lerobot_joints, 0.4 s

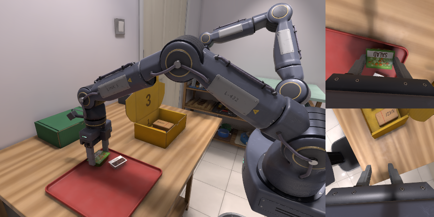R joints 18 21 19 93 -12 67 -65, 468 -228 980, 0 27 -96, 94 -34 -9, 41. L joints 3 60 -15 53 -8 64 4, 635 302 810, 0 0 -100, 17 -99 0, 67. Torso joints 469. Base. Camera 190 683 1226, 43 -82 -38, -88 -48 4
{"right_j1.pos": 17.6, "right_j2.pos": 21.2, "right_j3.pos": 19.3, "right_j4.pos": 92.6, "right_j5.pos": -12.4, "right_j6.pos": 67.4, "right_j7.pos": -64.5, "right_grip.pos": 37, "left_j1.pos": 2.5, "left_j2.pos": 60.4, "left_j3.pos": -14.7, "left_j4.pos": 53.3, "left_j5.pos": -8.0, "left_j6.pos": 63.8, "left_j7.pos": 3.6, "left_grip.pos": 61, "t1.pos": 468.6, "forward.pos": 0.0, "left.pos": 0.0, "turn_left.pos": 0.0}

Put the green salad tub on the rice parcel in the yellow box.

{"right_j1.pos": 17.7, "right_j2.pos": 21.2, "right_j3.pos": 19.3, "right_j4.pos": 92.6, "right_j5.pos": -12.3, "right_j6.pos": 67.4, "right_j7.pos": -64.6, "right_grip.pos": 37, "left_j1.pos": -0.8, "left_j2.pos": 53.4, "left_j3.pos": -15.0, "left_j4.pos": 56.5, "left_j5.pos": -8.6, "left_j6.pos": 68.2, "left_j7.pos": 4.4, "left_grip.pos": 58, "t1.pos": 468.7, "forward.pos": 0.2, "left.pos": 0.0, "turn_left.pos": 0.0}
